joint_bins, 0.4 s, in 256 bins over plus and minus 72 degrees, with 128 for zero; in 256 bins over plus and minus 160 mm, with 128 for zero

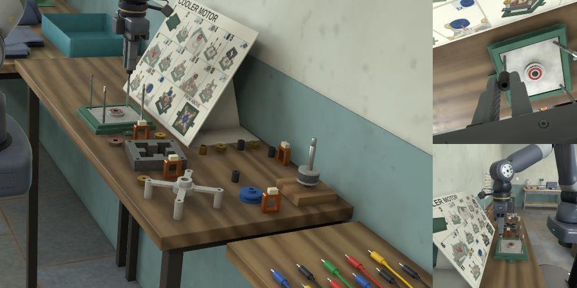R joints -34 44 73 0 62 34, 487 293 949, 0 0 -100, 1 -100 0, 15. Torso joints 518. Camera -128 -1303 1442, 45 81 -37, 89 -44 10

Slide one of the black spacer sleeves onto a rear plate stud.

128 129 128 128 126 128 0 128
